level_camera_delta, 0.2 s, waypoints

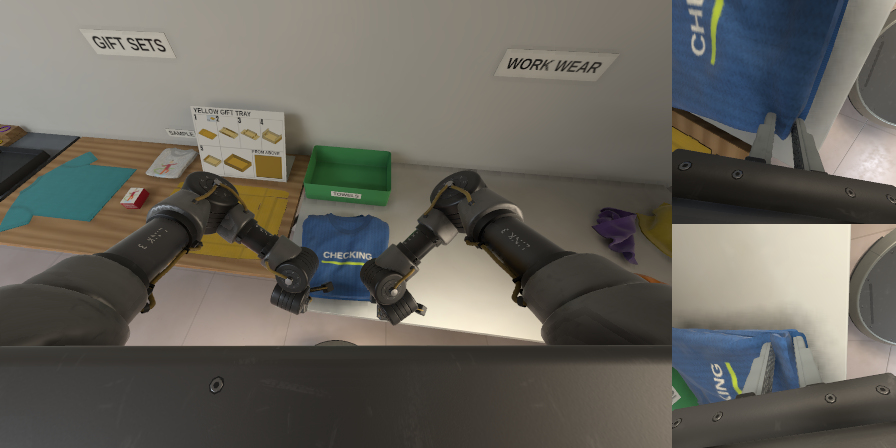R 144 725 216, 3 93 38, -7 38 -92, 24. L -100 726 235, 3 93 37, -7 37 -93, 20. Base. Head 0 56. Camera 786, 0 83 56, 100 0 0

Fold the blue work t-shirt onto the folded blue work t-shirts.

R499497500500500500507 L500497500500500500510 B500500500
